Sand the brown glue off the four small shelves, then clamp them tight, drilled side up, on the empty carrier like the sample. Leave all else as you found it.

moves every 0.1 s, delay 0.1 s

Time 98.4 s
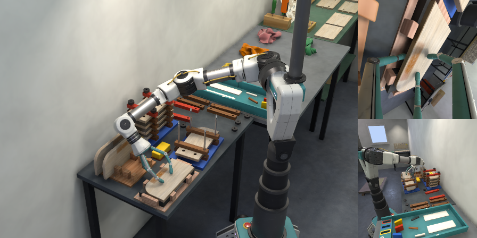C535 R485847640560573466558432456064t500460699i533519699m467520699e511774717

R488498508
hold
hold
hold
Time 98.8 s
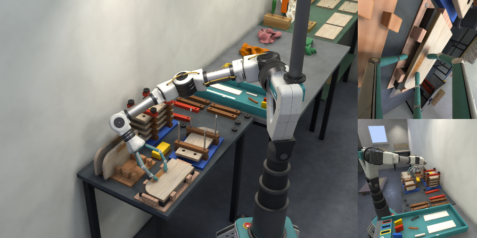C535 R480847642560573466559432456063t500462699i533519699m467519699e511773715

hold
R501489503499491505500t500498500i502501500m498501500
R501479508497481511500
R502472521495467518500e492465513
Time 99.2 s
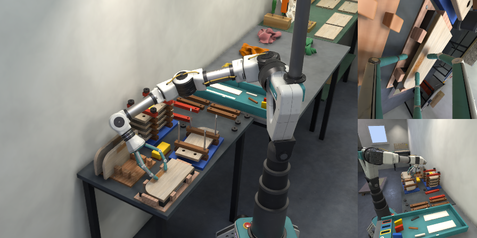C535 R480844644559575470566434463066t500460699i534520699m466520699e510771716

R504473535494458522500
R505477549494452524500
R505483558493450525500
R505487563493450525500
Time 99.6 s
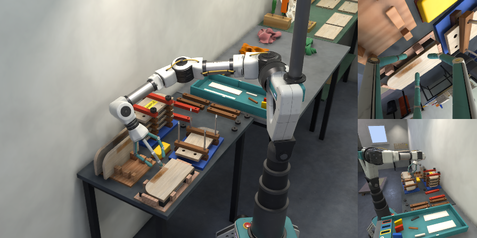C535 R480838660545589492589456510067t500460699i534520699m465520699e509756729

R506489565493450526500
R507495561493450526500
R507502554493451525500
R507511538494457521500
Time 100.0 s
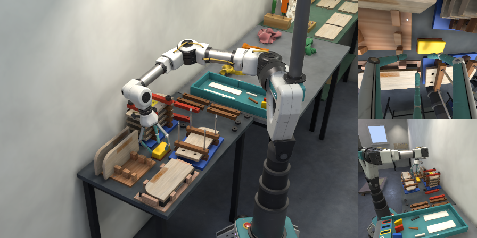C535 R479837683516599502575487565067t500460699i534520699m465520699e517748754

R505516523496466517500
R504513510498479510500
R502507503499490505500
hold
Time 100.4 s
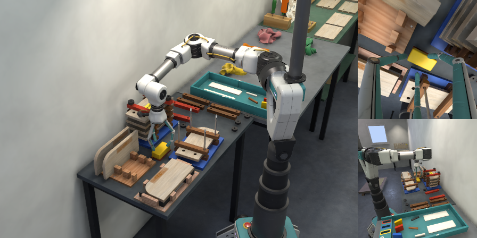C535 R479841689500600500553500585067t500460699i534520699m465520699e523748764

hold
hold
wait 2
R501505499
R500512499500499500500
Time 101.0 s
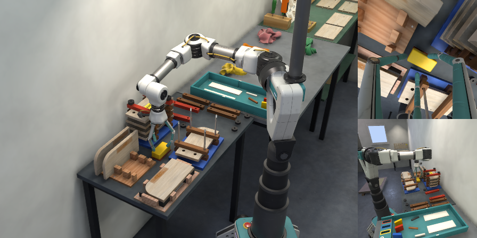C535 R479842689500600500552500585067t500460699i534520699m465520699e523749764

R500520499
R500523499500499500500t500502500i498499500m502499500
R501521499500499500500t500508500i493496500m507496500
R501516499t500511500i490494500m510494500e499505498
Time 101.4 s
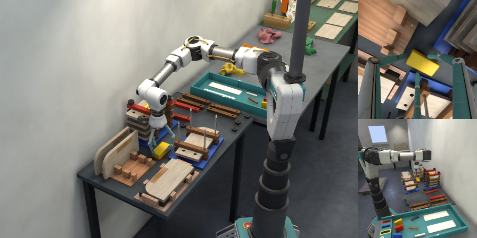C535 R479850689500600500551500586062t500463699i532519699m467519699e523752763

R501508499t500511500i490494500m510494500
Rt500500501i499500500m501500500
Rt500514496i480488494m520489494
Rt500531489i460477483m540477483
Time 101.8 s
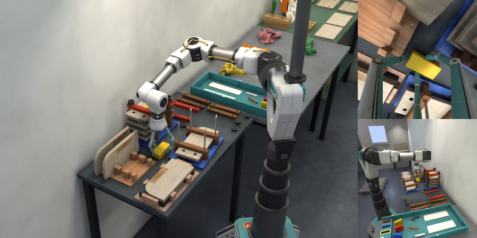C535 R479851689500600500551500586052t500468700i528516699m472516699e522752762

Rt500543482i447470473m553470473
R501498500t500541484
R501488500t500539485i448471474
R501474499t500537486m552471474
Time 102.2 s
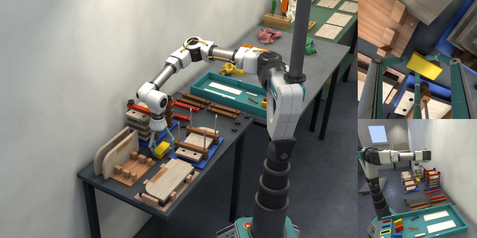C535 R479851689500600500551500586047t500473697i527516698m473516698e522752762

R501456499i447470473m553470473
R502443498
R503440493
R503447486
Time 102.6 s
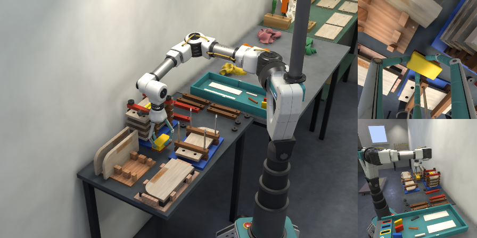C535 R479834689500600500551500586047t500473697i527516698m473516698e523745764

R506465471
R508484457m553471473e483491472
R510502445500501500500
R510512437
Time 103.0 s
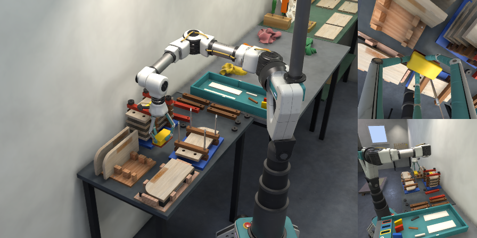C535 R481826676500600500551500586047t500473697i527516698m473516698e518741756

R512519432500501500500
R512521432500501500500t500536487i446471473m554472473
R511521441500501500500
R509519454
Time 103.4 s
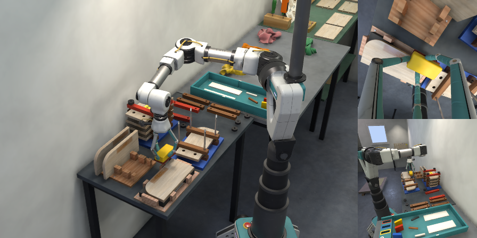C535 R485834654500600500552499585047t500473697i527516698m473516698e511745737

R507516472
R504512485
R502507495
hold
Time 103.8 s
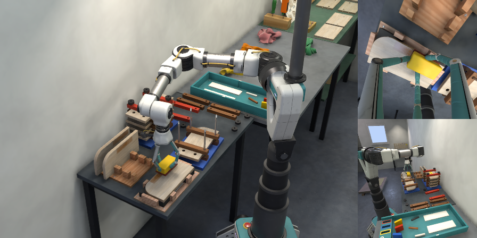C535 R487839646500600500552500585047t500473697i527516698m473516698e509748730

hold
Ri445472473m554473473
R501499499
R501500499
R501501499
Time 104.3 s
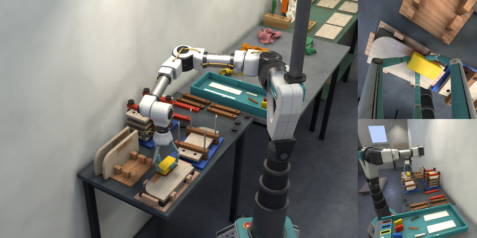C535 R487839646500600500552500585047t500473697i527516698m473516698e509749730

R500503497
R493504486
R484505473
R477504463
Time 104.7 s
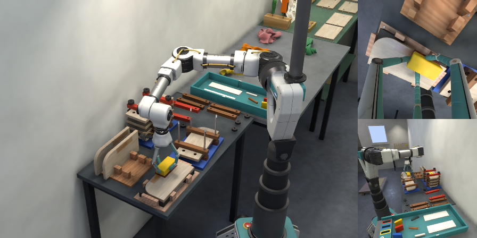C535 R484840643500600500552499585047t500473697i527517698m473516698e508749726

R475504459
R475504458t500535488i445472473m555473473
R478504463
R492504486
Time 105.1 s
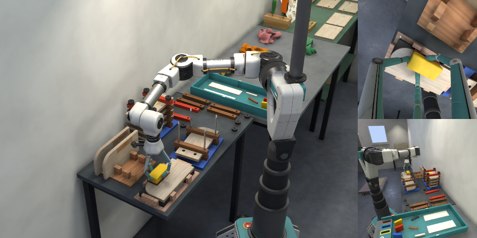C535 R476840629501600501552499585047t500474697i527517698m473517698e507751710

R508504512
R520504532t500534488i444473472m556473472
R526504541
R527504543
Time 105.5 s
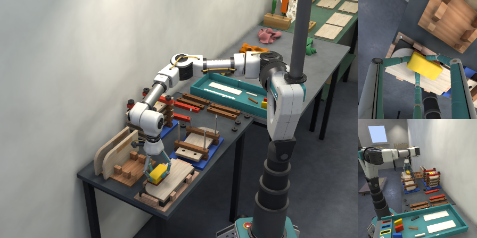C535 R480840636500600500552500585047t500473697i527516698m473517698e507750719

R525504538
R511504514
R494505488
R482505468
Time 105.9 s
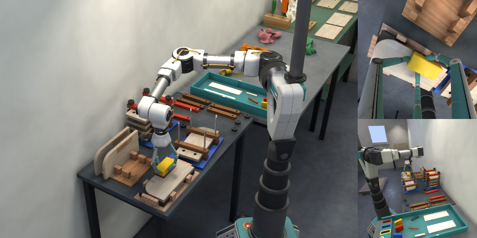C535 R484840643500600500552500585047t500474697i527517698m473517698e508750726

R476505459
R475504456t500533489i445473473
R478504461
R492504485
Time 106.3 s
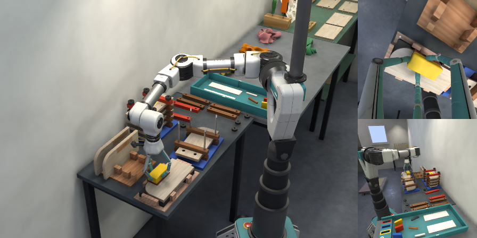C535 R476840629501600501552499585047t500474697i527517698m473517698e507752710

R508504512t500532489i444473472
R521504532
R526504541
R528504543
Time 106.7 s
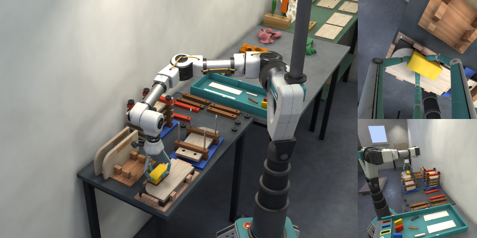C535 R480840636500600500552500585047t500473697i527517698m473516698e507751719

R526504540i443474471m557474471
R519504528
R511504515
Ri444474472m556475472
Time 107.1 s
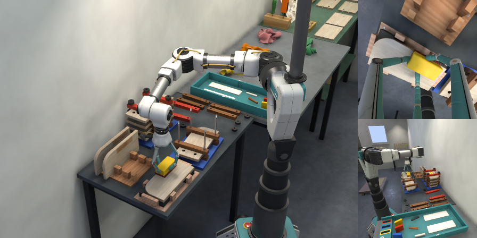C535 R486840646500600500552500585047t500473697i527517698m473516698e509750730

hold
hold
R501497507
R499491516t500532490m557474472
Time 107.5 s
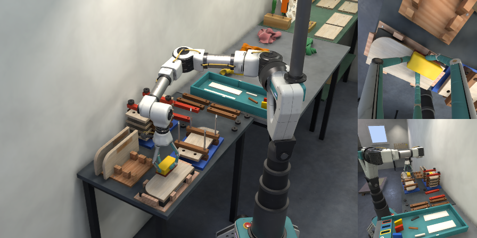C535 R486840647500600501552499585047t500473697i527517698m473517698e509750731

R495486532i443474471
R491485545499501501500
R489488557
R488493564500501500500
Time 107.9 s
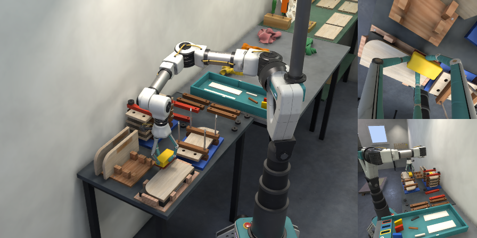C535 R483836661499600500553501585047t500473697i527517698m473517698e513748744

R488498565
R489505562501501499500
R492518549
R495530533t500531490i443475471m557475471
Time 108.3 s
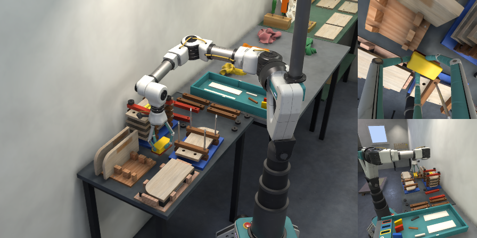C535 R479837683500600500554500584047t500473697i527517698m473517698e520749760

R497537517e505515507
R499537506e501513501
R500528501e500511499
R501518499
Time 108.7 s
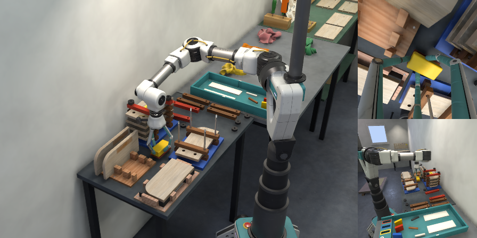C535 R478850687501600500554500584047t500473697i527517698m473517698e521753761

R502508499
Rt500530491
hold
Ri444476472
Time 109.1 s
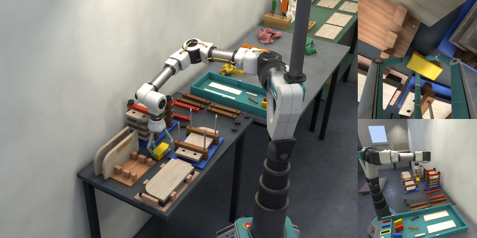C535 R478852687500600501554499584047t500473697i527517698m473517698e521754760

hold
R501499499
Rt500530491i443476472m558475471
hold
Rm557476472
hold
R501499499
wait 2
Rt500528492i446474473m554474473
Rt500513497i472488491m529488491
R501500499t500500499i500500501m500500501
R501501499t500499500i501501500m499501500
Rt500499500i501501500m499501500
Rt500499500i501501500m499501500
Rt500498500i501501500m498501500
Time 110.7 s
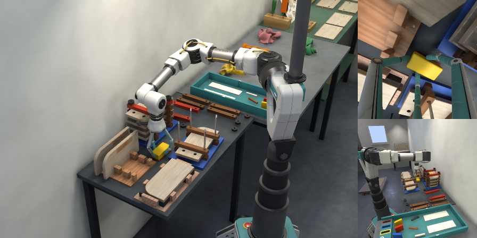C535 R478852687500600500554499584053t500470698i530518699m471518699e521754760

Rt500491501i506503500m494503500
Rt500491501
Rt500493501i504501500m497501500
Ri501500501
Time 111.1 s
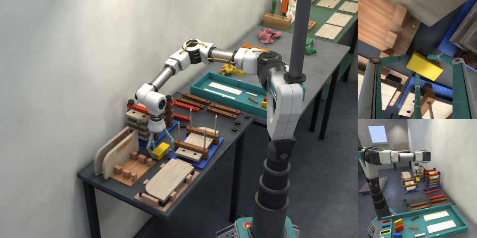C535 R478852687500600500554499584067t500462699i535521699m465521699e521754760

R501498499
R501497499m500500501
R501494499
R501490499
R501483499501499501500
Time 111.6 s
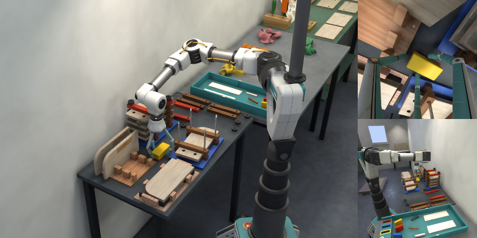C535 R478851687500600500554500584068t500460699i535521700m465521700e521754760

R502476499502496501500
R504469494507488502500
R507464486512479502500
R513466470517470503500
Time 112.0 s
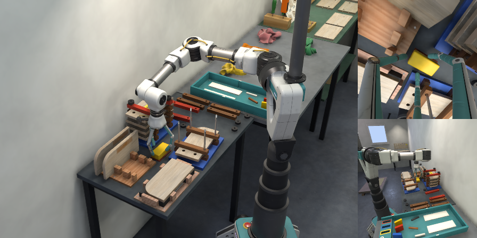C535 R478843687498600505547497588068t500460699i535521700m465521700e519748758

R520475454521464504500
R527486442523461505500
R531493435524459505500e473481412
R533496433524459505500
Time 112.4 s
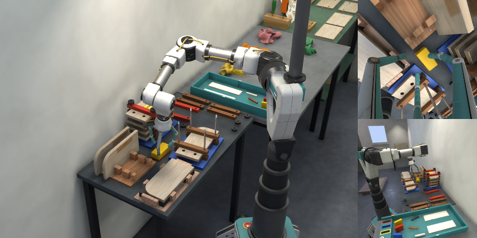C535 R484835673487596526507475597068t500460699i535521700m465521700e510741733

R533496433524459505500
R534497434524459505500
R534498434523459505500
R533500437522460505500
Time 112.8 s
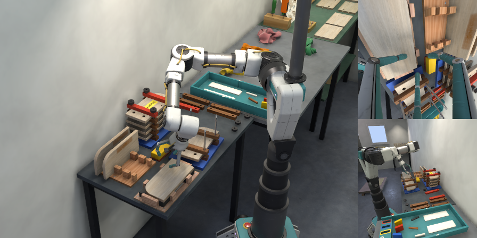C535 R494834651464584540464448578068t500460699i535521700m465521700e508737698

R531503443521463505500
R523511456516470504500
R513522472511480502500
R503529488506489501500
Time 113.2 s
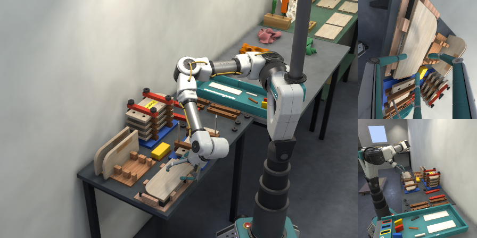C535 R503835632443572539442431543068t500460699i535521700m465521700e514738673

R496531499
R489525506
R484518511m501499500
R482508512t500501500i498499499m502498499
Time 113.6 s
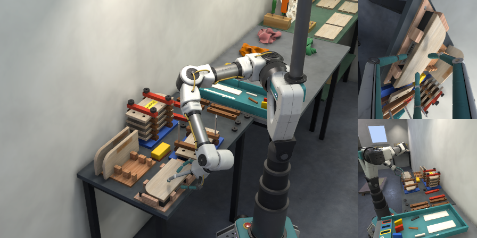C535 R500845631440570538440429537068t500460699i535521700m465520700e515744672

R485499511t500510499i487492498m513492498
R490492507t500502501i498499500m502499500
R495487503t500501500i498499500m502499500
R499485501t500511498i488493497m512493497
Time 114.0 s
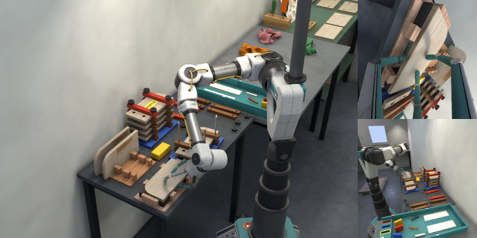C535 R495845635440571537440429537056t500463700i529517699m472516699e513742676

R500487500t500529492i468482489m532482489
R500489500t500531491i467481487m533481487
R500491500t500527490i471483486m529483486
R500492500t500515495i491491496m510491495
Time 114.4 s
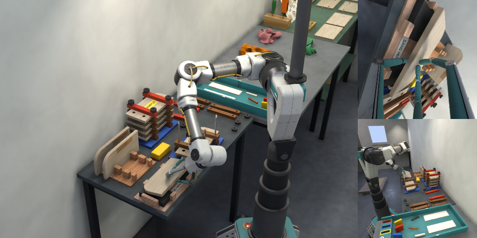C535 R495841635440570537440429537011t500479695i505506691m496506692e513739677

R500492500t500522495i486489496m514488495
R499492501t500534488i473481486m528481485
R499492501t500536486i470479483m531479482
R499493501t500538484i466476479m534476478
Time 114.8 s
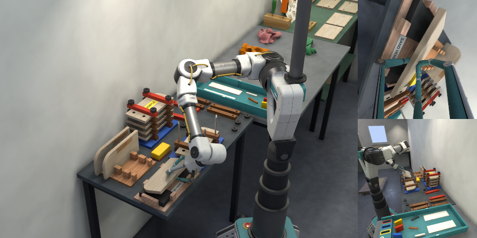C535 R494839635440570537440429537009t500482696i504507693m496507693e513737678

R498494501
R498494501t500537484m534475478
R497494502i466475478
R497494502
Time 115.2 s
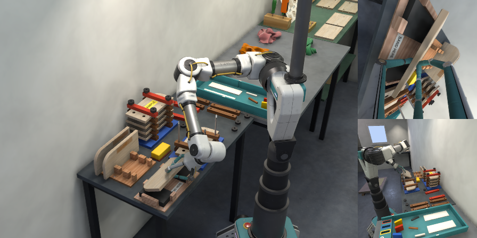C535 R494837636440570537440429537009t500484696i504507694m497507694e513736679

R496494503i466475477
R495494503
R495494504
R496496503t500535485m535475476
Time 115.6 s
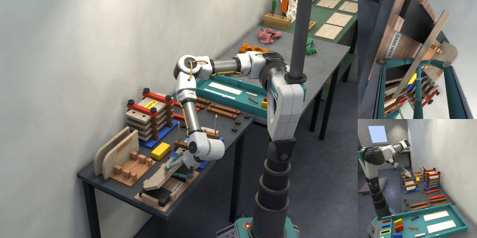C535 R492835636440571537440429537008t500485695i503507694m497507694e512734680

hold
hold
R498498502
R498492502499500500500
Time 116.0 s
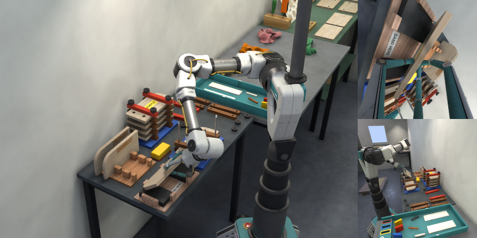C535 R492834637440571537440429537008t500485695i503507694m497507695e512734681

R497484502498500498500
R497470503495500492500
R498456502491501486500
R499444502485503479500
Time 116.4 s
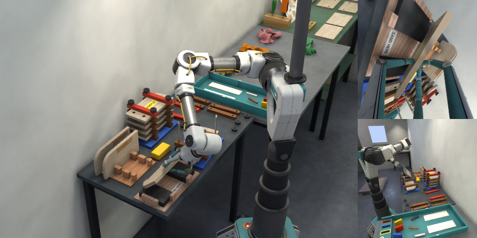C535 R491828637444575535436434540008t500486695i504507695m497507695e511728689

R497440501480508476500
R495446502478517481500
R495457503478528489500
R495468503480541498500
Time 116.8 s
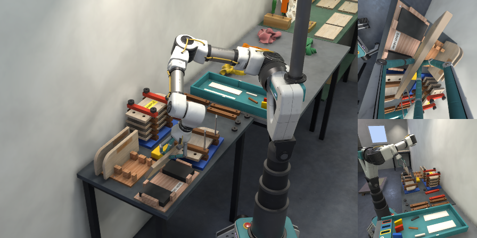C535 R491811637469593520429463560008t500486695i504507695m497508695e510723711

R494474502482552504500
R493478503484559507500
R492480504484562508500
R493481505484562509500
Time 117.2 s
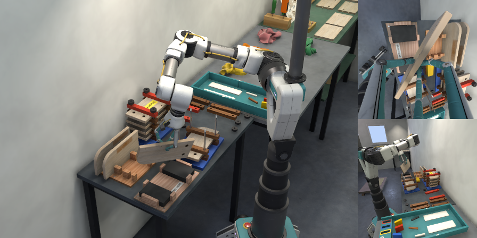C535 R489802638477596516481480596008t500486695i504508695m497508695e510722716

R494481506484562510500
R497483507484561513500
R499486508484561515500e505488511
R503489509484560518500
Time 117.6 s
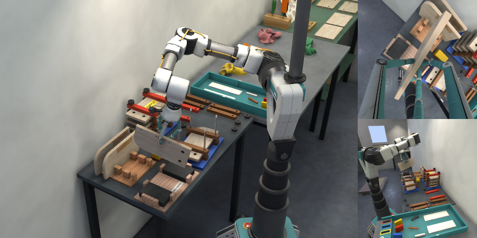C535 R486797641476596514553501585008t500486695i504508695m497508695e511719719

R505490510485559519500
R506491509486557519500i465474476
R506492509486554520500
R507494511486547522500
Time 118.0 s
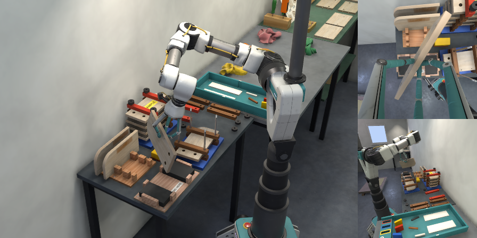C535 R487794645465592517591529529008t500486695i504508695m497508695e513715720

R508496513487537525500
R510498517489520530500t500533486
R511501519492505533500
R511502519495495532500e506487504
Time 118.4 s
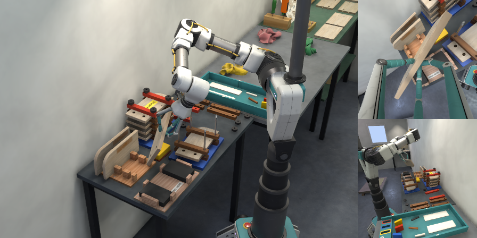C535 R488793650445581520581558488008t500486695i504508695m497508695e514710721

R510503516498491526500e504490502
R507501509499493517500e503493499
R504500503
R502499500
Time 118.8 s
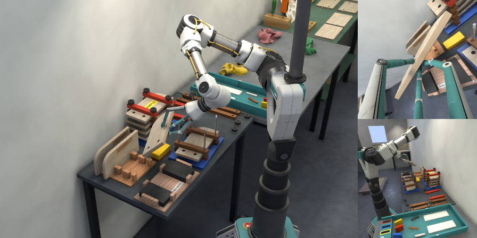C535 R489793655423562511562578491008t500487695i504508695m497509695e516707720

hold
hold
B497499496
B486497483
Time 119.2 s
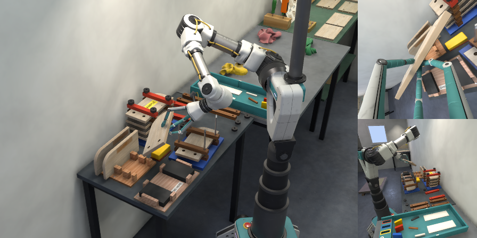C535 R488793655422562511561579491008t500487695i504508695m497509695e516707721

B472495466
B460493450
B453491440
B449491437
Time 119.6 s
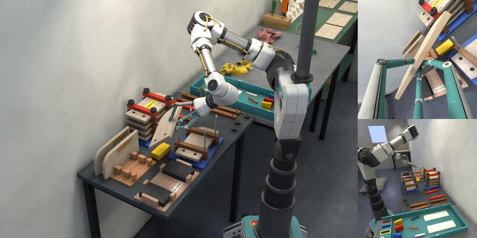C535 R502793673424562521560579484008t500487695i504508695m497509695e541707738

B451491440
B458493448
B469495461
B483498478
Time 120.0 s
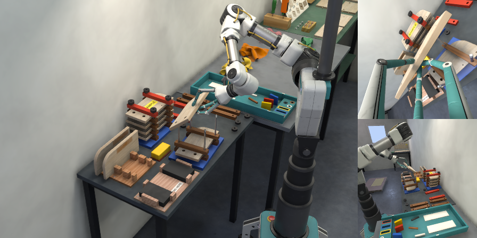C535 R526792699428562533556579474008t500487695i504508695m497509695e572707753

hold
hold
hold
hold
